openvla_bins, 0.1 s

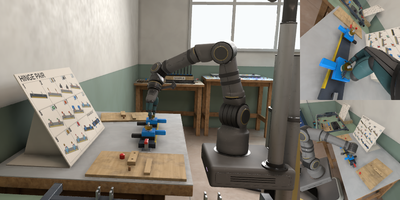R 8 67 1201, -1 99 17, -40 15 -90, 11, tips 13 22 104, 12 56 105, 6 36 56. Base. Camera 327, 2 -99 -17

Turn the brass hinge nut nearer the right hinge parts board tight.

128 128 128 128 131 129 0 128 128 128 128 128 128 128 128 128 128 128 128
